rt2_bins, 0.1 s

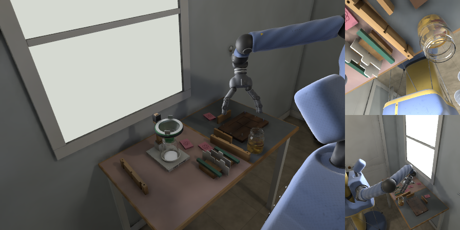R 584 -250 240, -39 27 -88, -58 -82 1, 150, tips 0 -87 176, 15 86 178, -15 85 178. Base. Camera -103 580 880, 72 -44 -53, -56 -83 -7

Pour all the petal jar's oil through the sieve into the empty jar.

0 123 115 124 132 132 112 4 128 128 128 128 128 128 128 128 128 128 128 128
